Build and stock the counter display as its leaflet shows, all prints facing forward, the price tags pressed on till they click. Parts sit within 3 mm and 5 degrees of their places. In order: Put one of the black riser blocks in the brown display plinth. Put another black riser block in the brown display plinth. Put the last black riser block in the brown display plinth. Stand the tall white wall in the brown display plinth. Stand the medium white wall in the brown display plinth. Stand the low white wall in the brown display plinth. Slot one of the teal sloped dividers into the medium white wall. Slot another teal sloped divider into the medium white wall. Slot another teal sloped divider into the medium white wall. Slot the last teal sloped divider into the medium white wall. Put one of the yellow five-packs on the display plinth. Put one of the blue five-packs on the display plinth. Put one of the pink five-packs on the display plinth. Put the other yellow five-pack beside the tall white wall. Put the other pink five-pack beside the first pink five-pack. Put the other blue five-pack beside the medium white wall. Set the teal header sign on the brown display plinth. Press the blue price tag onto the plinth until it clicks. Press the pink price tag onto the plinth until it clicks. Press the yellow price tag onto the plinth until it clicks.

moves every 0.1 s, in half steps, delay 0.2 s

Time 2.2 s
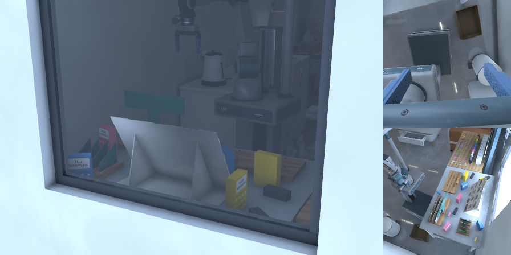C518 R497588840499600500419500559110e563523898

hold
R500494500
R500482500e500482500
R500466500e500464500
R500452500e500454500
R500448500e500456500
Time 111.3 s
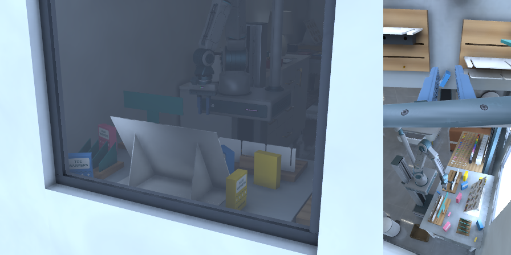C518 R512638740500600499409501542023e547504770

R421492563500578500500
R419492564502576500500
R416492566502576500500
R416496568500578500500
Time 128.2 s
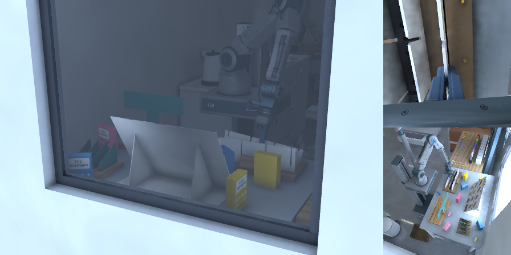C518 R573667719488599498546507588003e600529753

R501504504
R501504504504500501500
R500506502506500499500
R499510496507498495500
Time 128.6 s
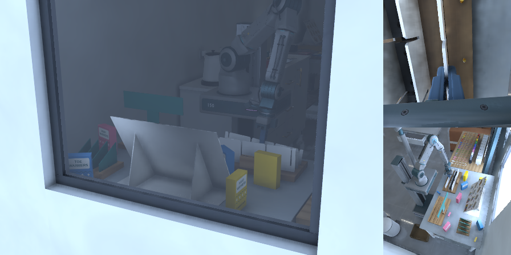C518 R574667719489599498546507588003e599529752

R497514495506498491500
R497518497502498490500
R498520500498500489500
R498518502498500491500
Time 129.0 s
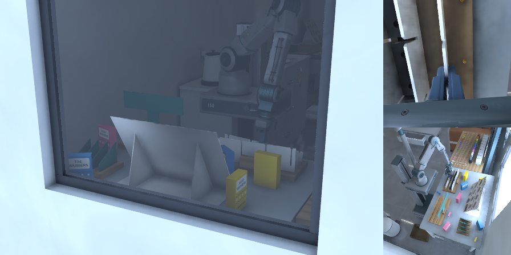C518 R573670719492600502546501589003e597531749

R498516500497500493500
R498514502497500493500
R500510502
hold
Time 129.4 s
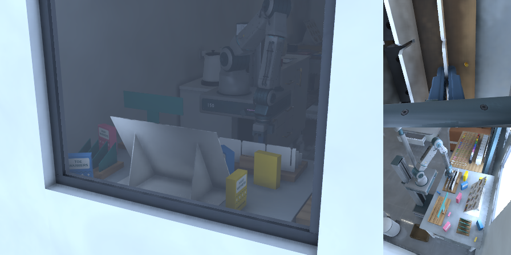C518 R573674719498600500546500589003e587531742

hold
hold
hold
R500502500500500500511
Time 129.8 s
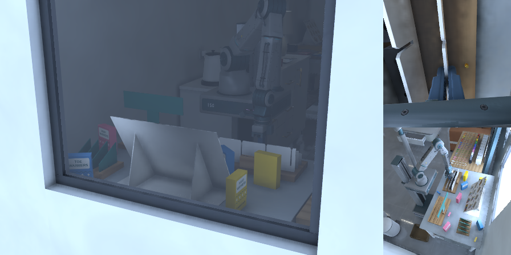C518 R573675719500600500546500589003e582531740

hold
hold
hold
hold
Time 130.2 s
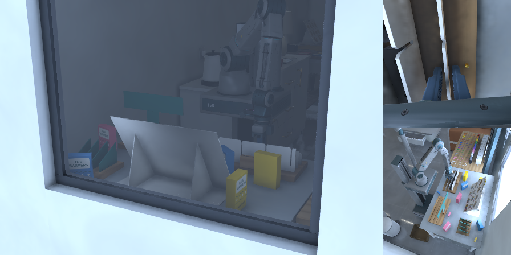C518 R573675719500600500546500589014e581532740

hold
R500476502
R498450502
R494426499500502500500
R480414496500506500500
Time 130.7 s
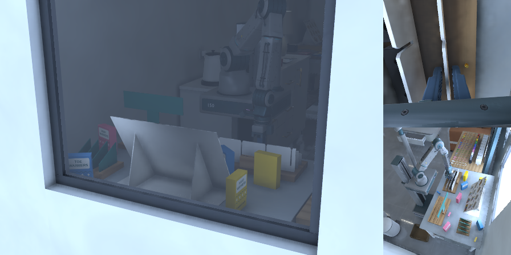C518 R573674719500600500546500589014e583530741

R450414493500514500500
R416424492500522500507
R390446488500528500500
R380466488500532500500
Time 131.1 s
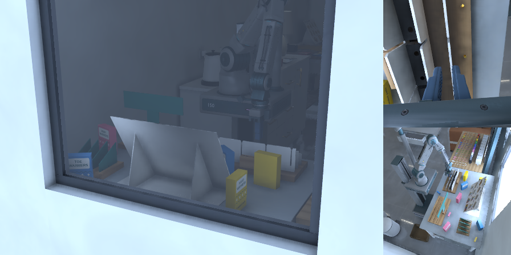C518 R568657718500600499550501586014e585519754

R376484487502536500500
R373492489502536500500
R372498488500538502500e452522457
R372500488500540502500
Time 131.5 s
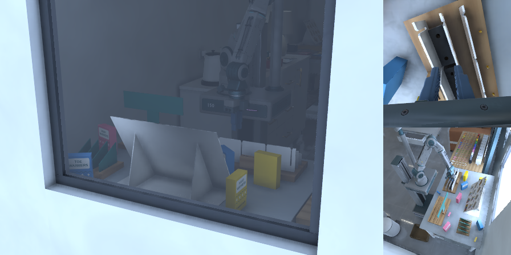C518 R543648716500600500569500573021e574516753

R373502489500542502500
R374502487500542500500
R372500487500542500500
R372500488500542502500
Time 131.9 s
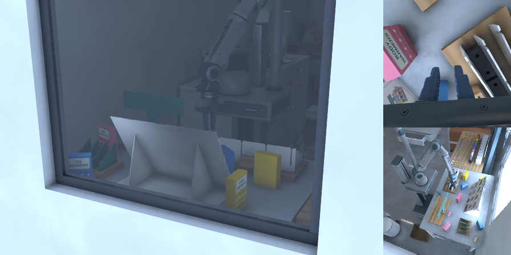C518 R516648714500600500587500549021e563521744

R373502489500544502500
R373502489500544500500
R372502488500542500500
R372500488498540502500
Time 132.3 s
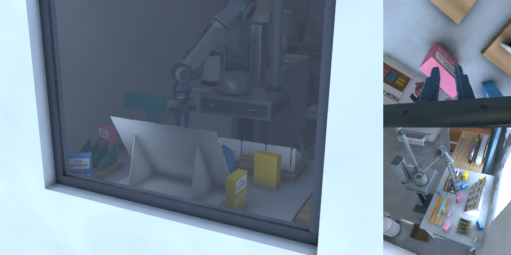C518 R489648711500600500598500520021e550530735

R374500487498538502500
R373502489500538502500e420566481
R373506489500536500500e415572488
R374512487500532500500e406574498
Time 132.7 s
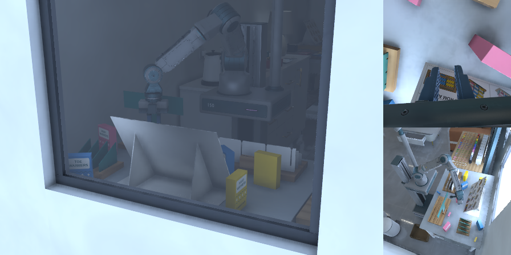C518 R461648709500600500599500490021e533542729

R376520487498528502500e402578507
R384530487498526502500
R414540490498518502500
R444546492498508502500
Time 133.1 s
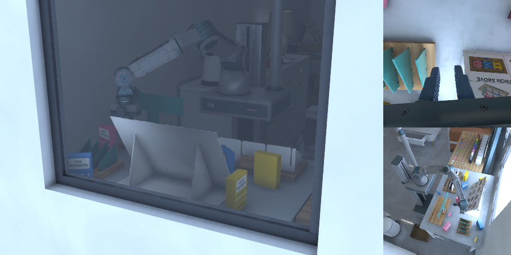C518 R435650706500600501594500466021e513558728

R475532494
R492512498500500502500
hold
R502498500500500500500
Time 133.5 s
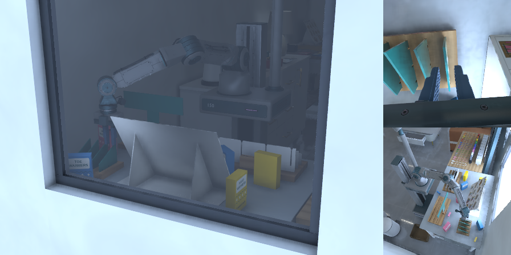C518 R421659705500600500591500458021e501571731

hold
hold
R500516500
R500534502
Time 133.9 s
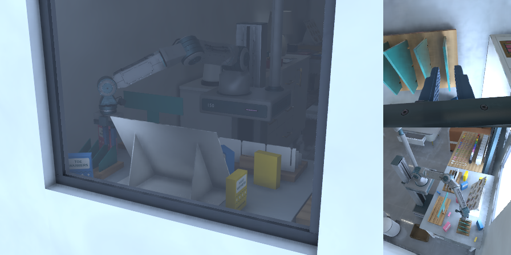C518 R421658705500600500591500458021e501571731

R500544502
R500542502
R500534500
R500524500
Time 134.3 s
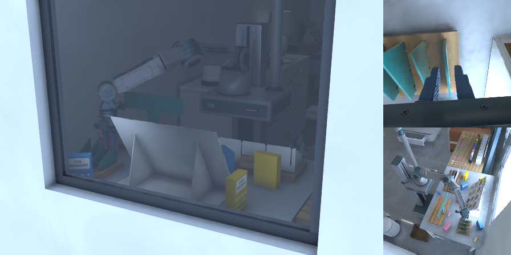C518 R421664705500600500591500458021e500574731

R500512500
hold
hold
R500500500500500500478
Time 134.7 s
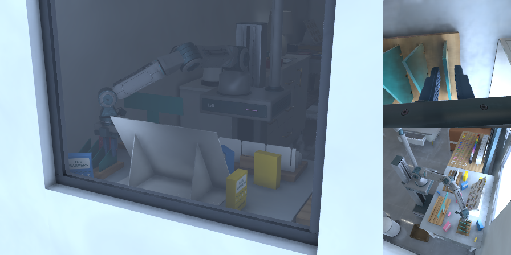C518 R421670705500600500591500458021e499578731

hold
hold
hold
hold
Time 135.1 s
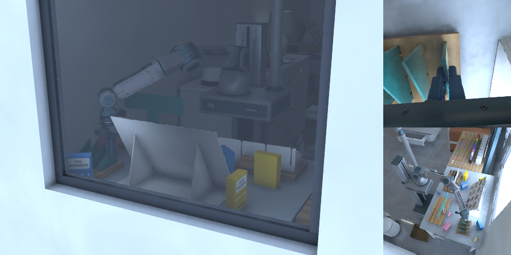C518 R421670705500600500591500458003e499578731

hold
R500476500
R500452500
R500424498500492500500
R502406500500478500500e514448503
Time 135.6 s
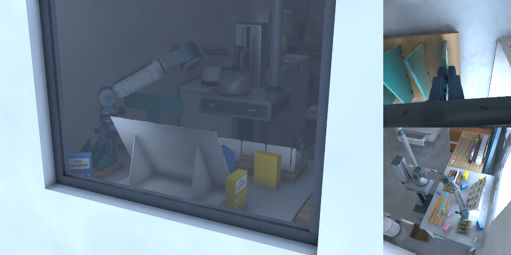C518 R421667705500600500591500458003e499577731

R504388499500460500500
R510382500500444500500
R524382503500432500500
R542390505500428500500
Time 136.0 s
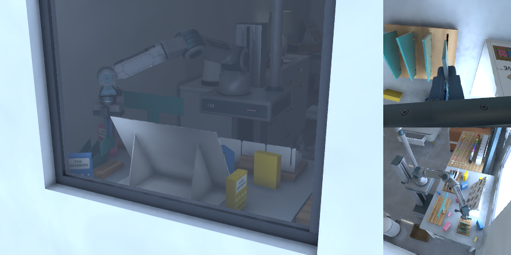C518 R422646705499600500598501478003e502565732

R564408508500426500500
R579430511500424500500
R591456516500424498500e574418518
R597476517502424498500
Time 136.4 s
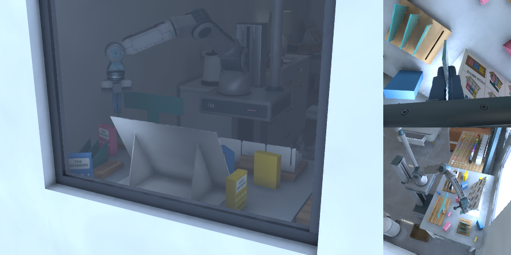C518 R432625706499600499595502531003e511546735

R599494515502424500500
R599506515500424500500
R599512517500424500500
R597516517502424500500
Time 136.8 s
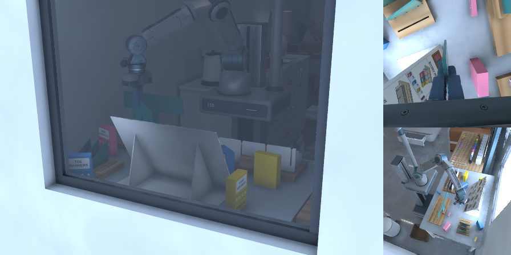C518 R452620710499600499564501577003e526529740

R597518517502424500500
R597518517500424500500
R597518517500426498500
R599518515500426498500
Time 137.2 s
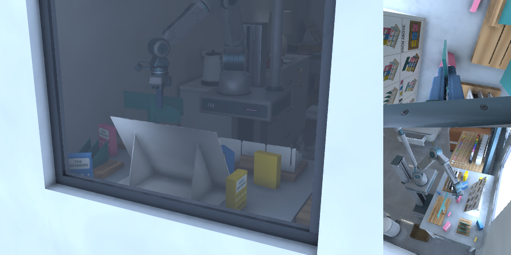C518 R473624713499600499513501599003e536518749

R605520517500424500500
R609520517500424500500
R612522520500426500500
R614524521502428500500
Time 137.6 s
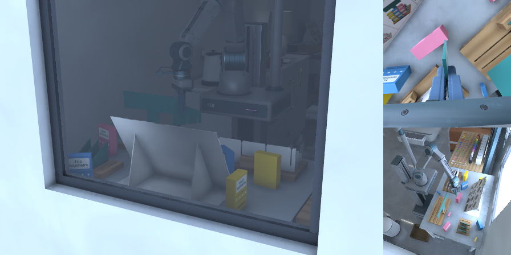C518 R495629717499600499458501591003e542510758

R616528521502434500500
R612528520500442500500
R590530518500462498500
R564530514500480498500
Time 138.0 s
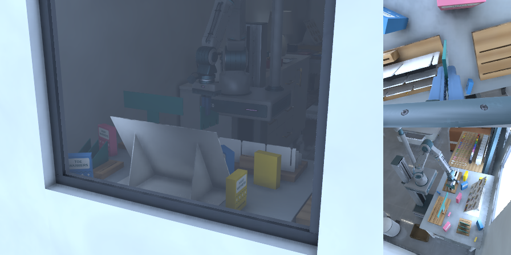C518 R519634721499600499419500558003e548506765

R533520507
hold
R500500500500500500500
hold
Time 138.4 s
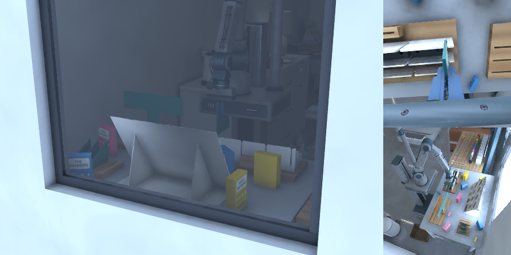C518 R531639723500600499411500546003e552506765

R500502500e509502498
R500510500
R500522500
R498530500
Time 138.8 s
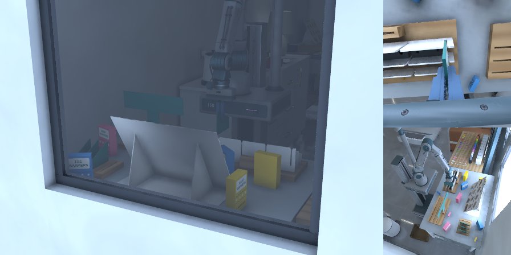C518 R531640723500600499411500546003e553506765

R498532500
R500538502
R500546502
R500552500
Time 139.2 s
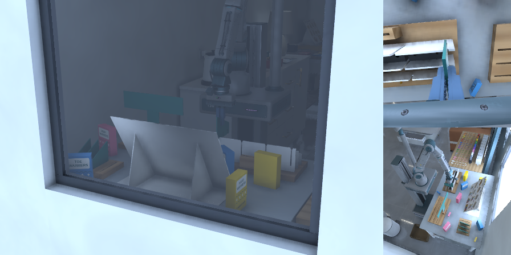C518 R531646723500600499411500546003e552509759

R500550500
R500544500
R500536502
R500530502
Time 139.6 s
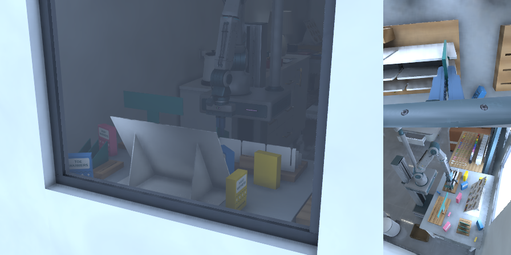C518 R531657723500600499411500546003e548515751

R500526500
R500524500
R500522500
R500514500
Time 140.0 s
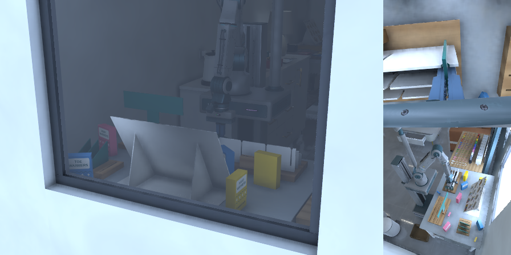C518 R531663723500600499411500546003e544520745

hold
hold
R500500500500500500512
hold
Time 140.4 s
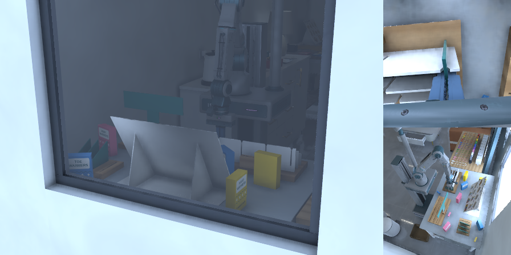C518 R531666723500600499411500546003e542522743

hold
hold
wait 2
R500478500
R498454500
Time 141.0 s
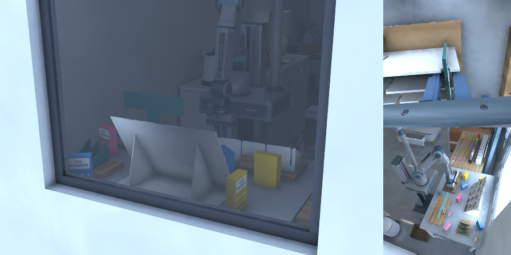C518 R531666723500600499411500546015e542522743

R498430500
R490420498
R463418490
R432424483500500500507
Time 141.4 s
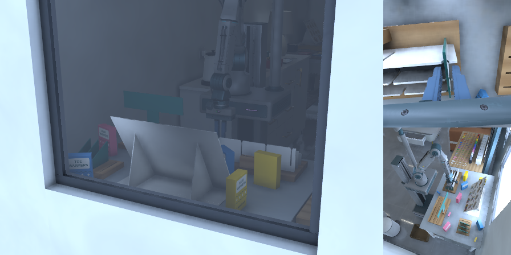C518 R531657723500600499411500546015e546516749

R403446477
R387472473
R382496470502498500500
R379508472
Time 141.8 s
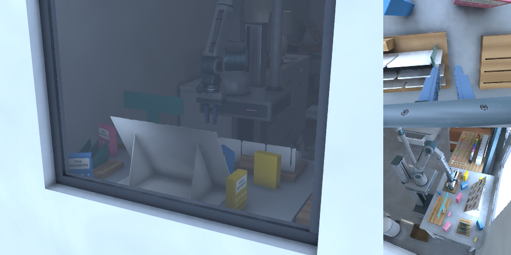C518 R518642720500600499411500546022e546509760

R380514476e440538465
R379516482e437542468
R378516488500498500500e432542475
R378516496e428542482
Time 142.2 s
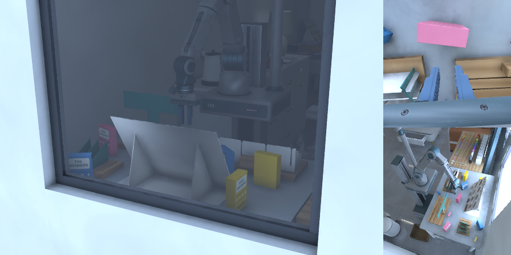C518 R492642714500600500411500545022e533516753

R378518504498498502500e427542488
R379518513
R379518521
R379518529
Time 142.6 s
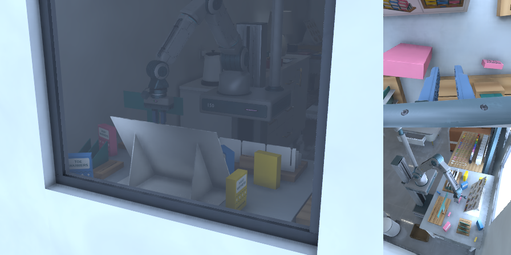C518 R466646713500600500410500544022e518525749

R384516536500498500500
R384516542
R385516547
R387516549500500502500
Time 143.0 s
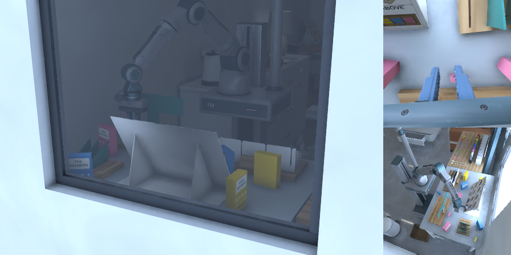C518 R440649719500600500410500543022e501535750

R391516550
R395516549500498502500
R410514540
R432510530
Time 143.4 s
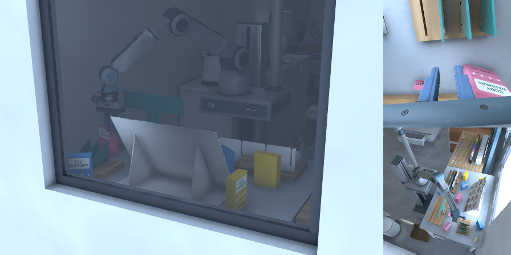C518 R416652729500600500410500543022e486547756

R464506515
R489502506
hold
hold
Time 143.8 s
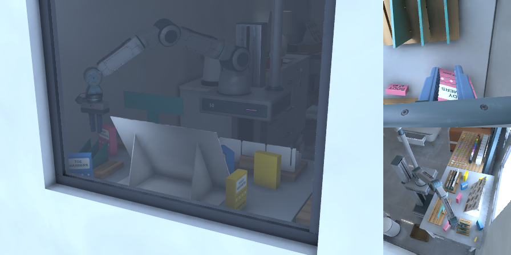C518 R402655736499600500409499542022e477557761

B501500500
B510500500
B525500500
B539500500
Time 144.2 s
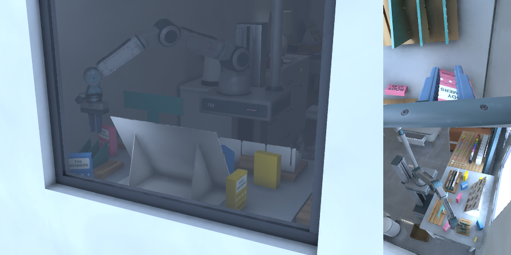C518 R402655736499600500409499542022e477557761

B543500499
B537500499
B521500499
hold
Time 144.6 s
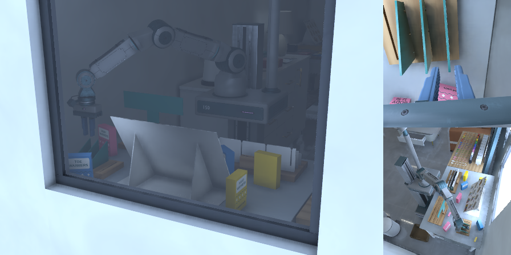C518 R395655723499600500409499542022e471557748

hold
hold
hold
hold
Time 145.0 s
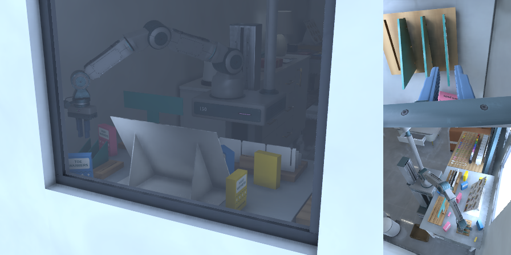C518 R393655720499600500409499542022e468557744

hold
R500520500 B500500500
R498544498
R500558498
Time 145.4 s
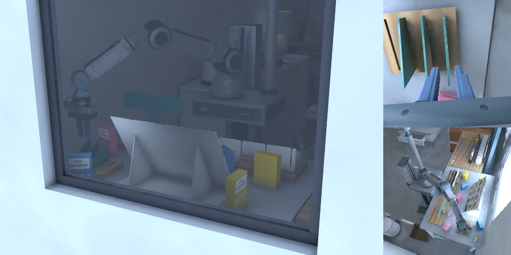C518 R393655719499600500409499542022e468557744

R500556500
R500544500
R500532500
R500516500
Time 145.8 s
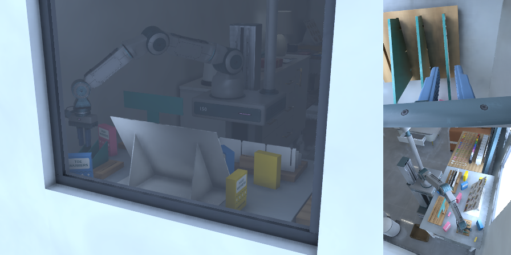C518 R393665719499600500409499542022e466563743

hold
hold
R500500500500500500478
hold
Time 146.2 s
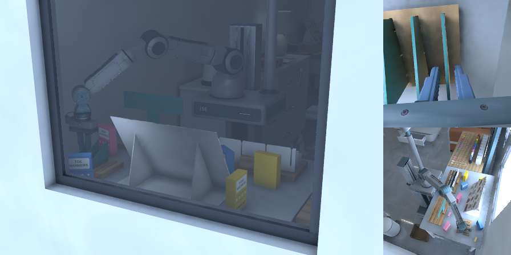C518 R393670719499600500409499542022e465566743

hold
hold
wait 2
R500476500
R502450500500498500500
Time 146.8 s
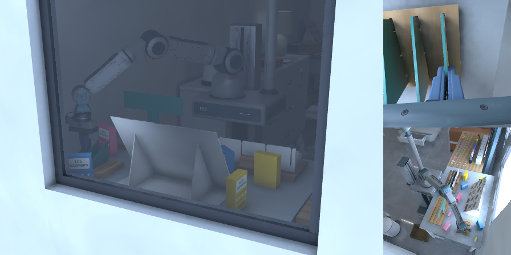C518 R393670719499600500409499542003e465566743

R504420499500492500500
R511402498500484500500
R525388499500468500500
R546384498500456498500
